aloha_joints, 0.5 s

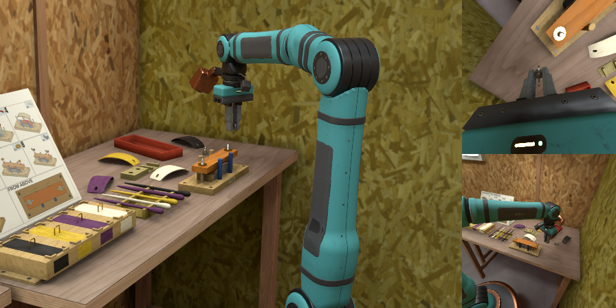R joints 57 -7 105 0 82 -12, 345 -439 119, -1 -1 -100, 71 70 -1, 14. Camera 78 1524 590, 13 -95 -27, -99 -14 3
[0.992, -0.125, 1.836, -0.009, 1.425, -0.201, 0.13]

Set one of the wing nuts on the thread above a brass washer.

[0.908, -0.225, 1.946, 0.003, 1.417, -0.126, 0.00]
